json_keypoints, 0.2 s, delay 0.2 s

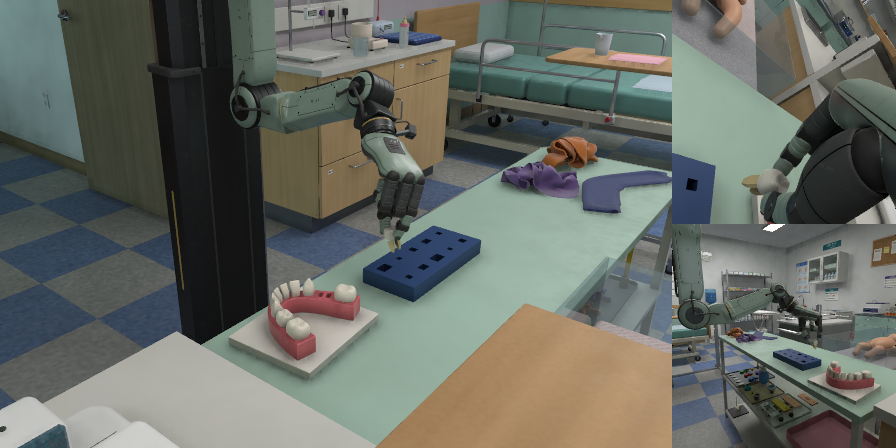R 540 -83 136, 7 -30 -95, 94 -31 17, 9, tips 20 36 148, 22 73 150, 8 54 76, -14 52 68. Camera 1185 -882 605, -64 65 -41, 71 70 0
{"arm": {"points": [531.2, -47.1, 250.3, 526.5, -79.1, 133.9, 553.3, -87.9, 138.7], "thumb": [19.5, 35.9, 148.5], "index": [21.6, 72.9, 150.5], "middle": [8.3, 54.3, 76.2], "ring": [-14.1, 52.0, 67.8]}}

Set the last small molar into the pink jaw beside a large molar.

{"arm": {"points": [533.1, -107.0, 254.4, 522.5, -135.8, 138.0, 538.6, -147.2, 141.1], "thumb": [20.3, 45.9, 146.2], "index": [23.0, 62.6, 147.2], "middle": [8.2, 53.4, 76.7], "ring": [-14.1, 52.1, 67.8]}}
